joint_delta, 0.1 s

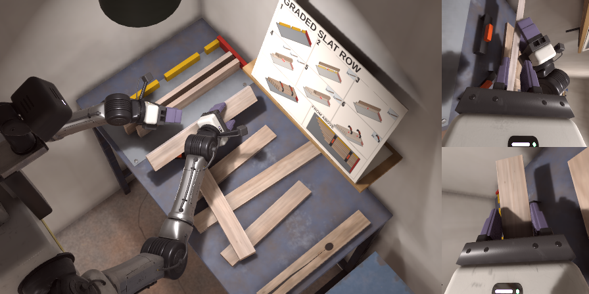R joints 35 -3 -40 66 4 -33 -111, 676 73 150, 79 43 -44, -1 -71 -70, 52. L joints 13 24 -25 112 25 -49 -123, 551 142 197, 77 -44 -46, 1 -71 70, 24. Torso joints 506. Camera 171 -643 1800, 24 35 -91, 79 -61 -3

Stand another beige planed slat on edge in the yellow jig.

R498498508499517504475490 L501500500500500499500500
